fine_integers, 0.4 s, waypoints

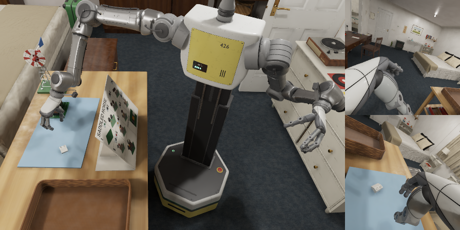R 481 -639 110, 0 1 -100, 98 -19 0, 49, tips 13 18 134, 26 83 135, 7 83 135, -11 43 71. L 248 405 359, 50 -63 -59, -81 -59 -6, 104, tips 9 10 133, 25 -112 135, 6 -113 135, -11 -113 131. Camera 1012 178 1066, -65 -24 -72, -41 91 7
48060,-63945,11031,-24233,-19954,-79,4852,1331,1834,13381,2571,8302,13506,665,8309,13496,-1068,4334,7096,24787,40499,35897,22298,-11777,11718,10370,877,992,13309,2491,-11245,13485,647,-11256,13531,-1139,-11323,13129

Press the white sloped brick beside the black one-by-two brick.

54151,-57133,5981,-27366,-15533,-38,4806,1290,1811,13380,2570,8308,13503,663,8253,13482,-1068,4319,7034,24902,40511,35859,22300,-11771,11730,10370,877,986,13311,2493,-11249,13484,647,-11251,13532,-1140,-11323,13129
